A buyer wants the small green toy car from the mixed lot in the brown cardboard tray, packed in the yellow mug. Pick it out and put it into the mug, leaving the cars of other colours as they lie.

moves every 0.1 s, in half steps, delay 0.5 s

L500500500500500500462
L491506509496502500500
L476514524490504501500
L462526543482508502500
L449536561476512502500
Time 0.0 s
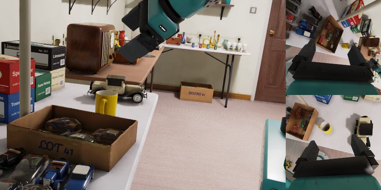C514 R503521564432571482478504597094 L490513423432562539497445584094

L446548571474514502500
L448554575472514500500
L454562574472516500500
L460570570472516500500
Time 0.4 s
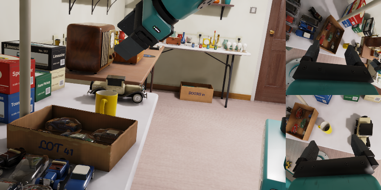C514 R503521564432571482478504597094 L487515427432564537500450586069

L466576567474514498500
L471580563476512498500
L475586558478512498500
L480592552480512498500
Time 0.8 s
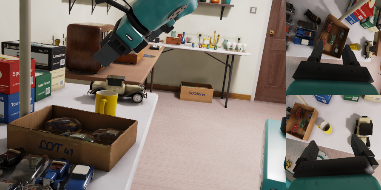C514 R503521564432571482478504597094 L475526442435570530509468594056

L484596544484510499500
L485600539486508499500
L488600529490506499500
L492598523494506501500
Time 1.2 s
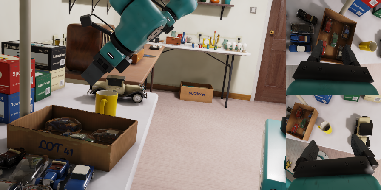C514 R503521564432571482478504597094 L468546458440577522520489597056

L493582515
L497560510500502500500
L498534504
L500512502
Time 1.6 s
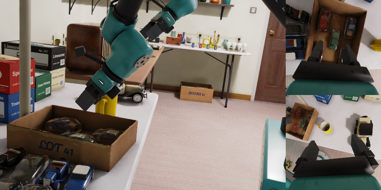C514 R503521564432571482478504597094 L464565466442580517526499596056

hold
hold
L500502500
L502508502
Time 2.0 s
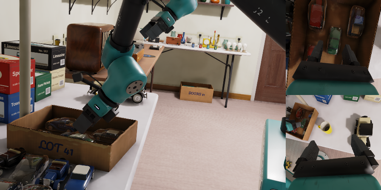C514 R503521564432571482478504597094 L463582469442580517529500596056

L502516504500498500500
L503524506
L501528508500496500500
L500528504
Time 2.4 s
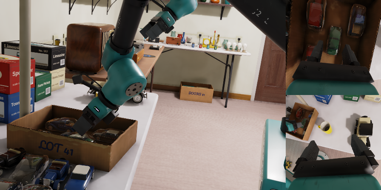C514 R503521564432571482478504597094 L463582469442580517529500596056

L500528502
L500524500
L500518500
hold
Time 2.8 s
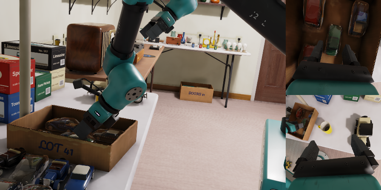C514 R503521564432571482478504597094 L464587470442580516527500596056

hold
hold
L500500500
L500500500500500500493
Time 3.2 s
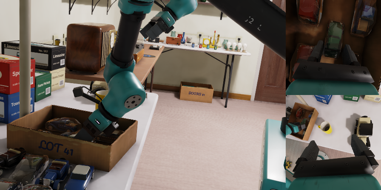C514 R503521564432571482478504597094 L464592470442580516527500596056

hold
hold
L500500500500500500493
hold
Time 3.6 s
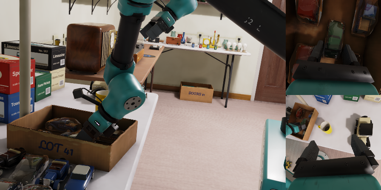C514 R503521564432571482478504597094 L464592470442580516527500596056

L500500500500500500493
hold
hold
hold
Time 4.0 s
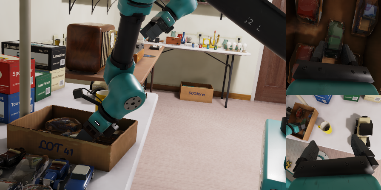C514 R503521564432571482478504597094 L464592470442580516527500596045

L500500500500500500493
hold
hold
L500474500500502500500
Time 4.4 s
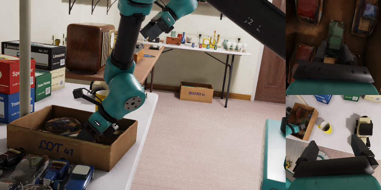C514 R503521564432571482478504597094 L464592470442580516527500596041

L500446502496504500500
L500434504488514503500
L501434506482524506500
L501444506479528508500
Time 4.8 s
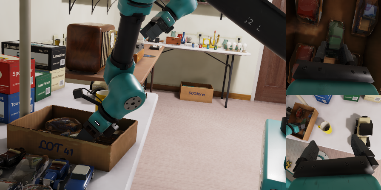C514 R503521564432571482478504597094 L464592470442580516527500596041

L501456508477528508500
L501464510477528508500
L499464512477530508500
L499468512477530508500
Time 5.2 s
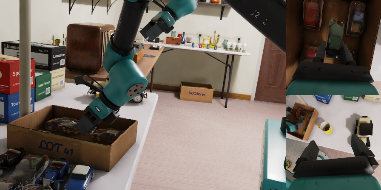C514 R503521564432571482478504597094 L464580471442580516536508593041

L501466512477528508500
L501468516477528508500
L502470518476528506500
L502472520476528506500
